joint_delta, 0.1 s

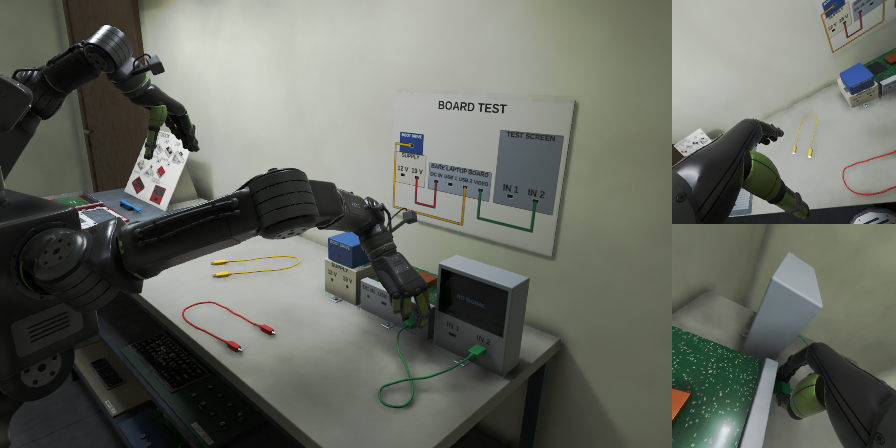R joints -55 127 32 76 83 -87 132, 478 -572 50, 11 -8 -99, -43 -90 2, 13, tips 9 34 124, 23 61 126, 10 64 125, -10 41 59, -21 38 54. L joints 137 6 -78 88 100 -103 85, 353 -68 359, 0 0 -100, -100 0 0, 96, tips 15 12 123, 21 -106 124, 4 -106 125, -13 -107 122, -28 -104 102. Torso joints 327. Base. Camera -314 -890 521, 81 50 -31, 53 -85 0

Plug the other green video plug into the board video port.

R488513508483508508495487t511543476i496473487m494476487r500500500l501500500 L499501499499499501499500 B500500500
